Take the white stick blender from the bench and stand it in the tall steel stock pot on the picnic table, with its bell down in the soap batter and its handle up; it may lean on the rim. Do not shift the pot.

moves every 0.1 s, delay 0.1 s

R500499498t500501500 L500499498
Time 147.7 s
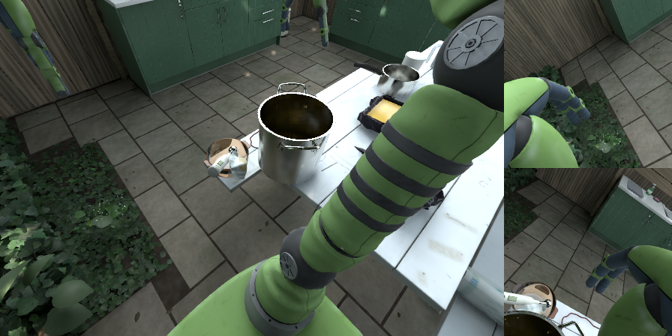C552 R535561413500600500434500575118t515472641i523610644m506610644e561527304 L416549339500600500566500425118t515527641i523390644m506390644e421524229

R498501499500501500500t500506502i500494500m500494500
R495503500499503500500t500509502i500488500m500488500
R488510504497507500500i500498500m499500500
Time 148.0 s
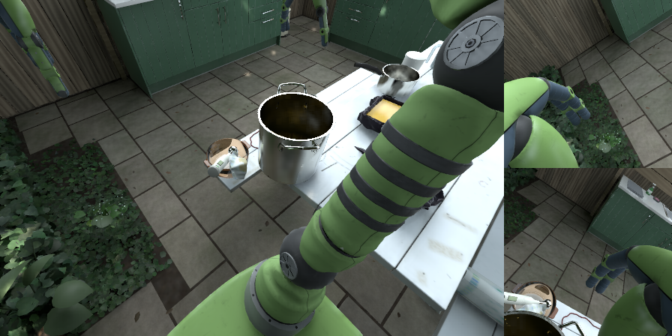C552 R535561413500600500434500575118t515474641i523609644m506609644e561527304 L416549339500600500566500425118t515527641i523390644m506390644e421524229

R481517507494511499500t500513502i500496501m500499500
R473526511492516499500t500502500i500497500m500497500
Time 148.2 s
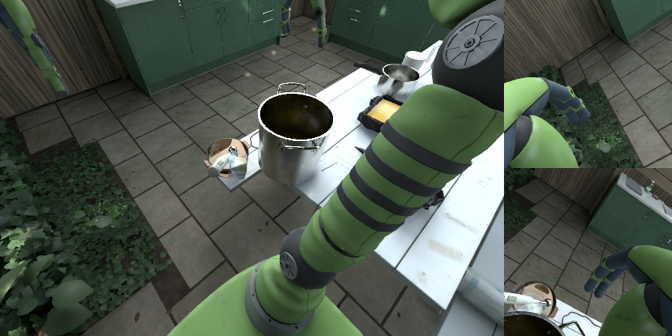C552 R534562413500600499436501577106t515481643i523602644m506602644e561527304 L416549339500600500566500425118t515527641i523390644m506390644e421524229

R468533514491519499500t500506502i500493501m500495500
R465538515490522499500t500515503i499488500m500492500
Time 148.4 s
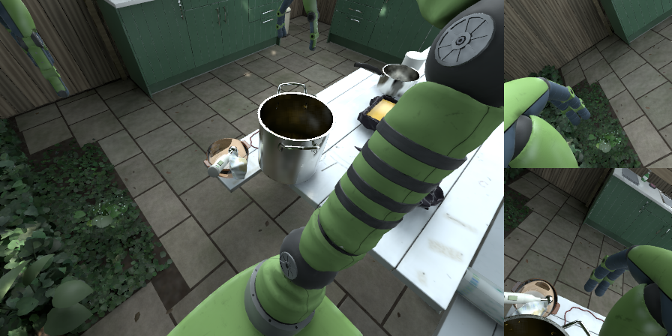C552 R530566415500600495442504581100t515487644i523601644m506604644e559527307 L416549339500600500566500425118t515527641i523390644m506390644e421524229

R464541515490524498500t500498499i500500499m500498500
R464542515491525498500t500500499i500499500m500498500
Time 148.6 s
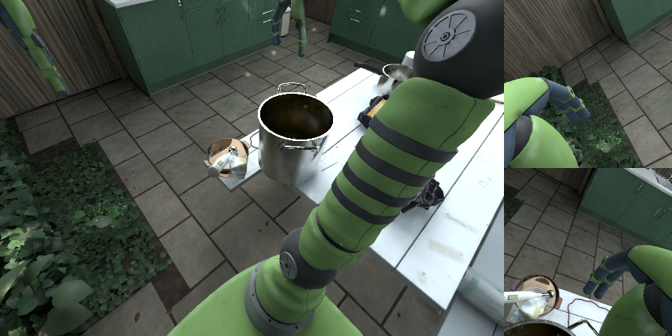C552 R525572417500599489451509587093t515490645i523596645m506600644e557527310 L416549339500600500566500425118t515527641i523390644m506390644e421524229

R465544514492525498500t500489497i501506499m500501500
R466544513493525498500
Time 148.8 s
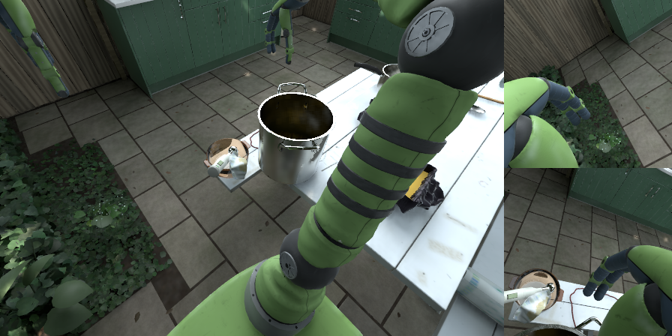C552 R519578419499599483463515592093t515489644i523596644m506598644e555527314 L416549339500600500566500425118t515527641i523390644m506390644e421524229

R466545512493525498500
R467545511493525498500t500498499
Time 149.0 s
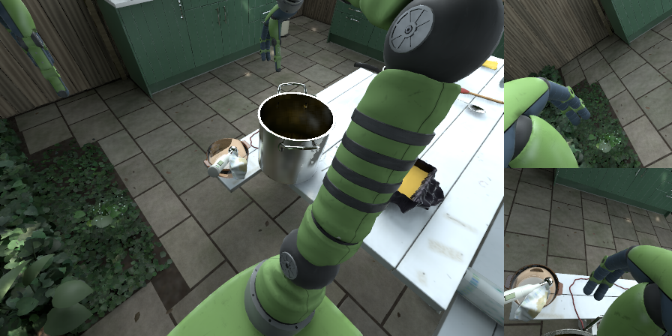C552 R514585421498598479476520595100t515483644i523598644m506598644e552528318 L417549339500600500566500425118t515527641i523390644m506390644e422524229

R468546510494526498500
R469547509495526497500t500499498
